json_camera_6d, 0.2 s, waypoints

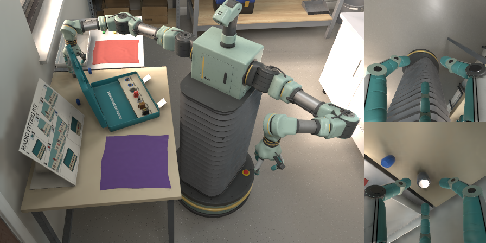R -612 -307 1900, -14 71 69, -90 20 -40, 60, tips 0 -38 147, 33 19 147, -33 19 147. L 317 174 1328, -2 68 73, -66 54 -52, 64, tips 0 40 147, 34 -20 147, -34 -20 147. Base. Camera 1259, 2 -68 -73
{"right": {"position": [-0.612, -0.307, 1.900], "rotation": [0.421, 0.671, -0.611, -0.896, 0.200, -0.397], "gripper": 0.060, "thumb": [0.000, -0.038, 0.147], "index": [0.033, 0.019, 0.147], "middle": [-0.033, 0.019, 0.147]}, "left": {"position": [0.317, 0.174, 1.328], "rotation": [0.750, 0.493, -0.441, -0.661, 0.541, -0.520], "gripper": 0.064, "thumb": [0.000, 0.040, 0.147], "index": [0.034, -0.020, 0.147], "middle": [-0.034, -0.020, 0.147]}, "base": [0.000, 0.000, 0.000]}

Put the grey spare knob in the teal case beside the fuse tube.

{"right": {"position": [-0.614, -0.285, 1.923], "rotation": [0.420, 0.671, -0.610, -0.896, 0.200, -0.396], "gripper": 0.052, "thumb": [0.000, -0.033, 0.147], "index": [0.028, 0.016, 0.147], "middle": [-0.029, 0.017, 0.147]}, "left": {"position": [0.317, 0.174, 1.328], "rotation": [0.750, 0.493, -0.440, -0.661, 0.541, -0.519], "gripper": 0.064, "thumb": [0.000, 0.040, 0.147], "index": [0.035, -0.020, 0.147], "middle": [-0.035, -0.020, 0.147]}, "base": [0.000, 0.000, 0.000]}
